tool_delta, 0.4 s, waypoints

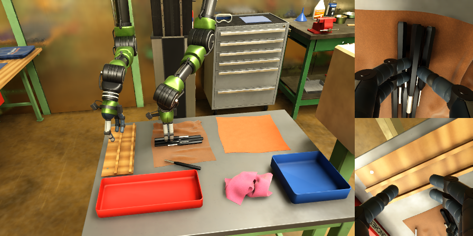R -269 608 845, 1 100 0, 25 0 97, 44, tips 0 -31 146, 12 30 147, -12 30 147. L -65 680 911, 1 100 -7, -12 7 99, 8, tips 0 12 145, 12 -12 146, -12 -13 147. Base. Camera 1560, -2 54 84, 100 4 0

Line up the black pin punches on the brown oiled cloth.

R500500500500500500501t500500500i500500500m500500500 L501500502500500500505t500502500i500498500m500497500 B500500500
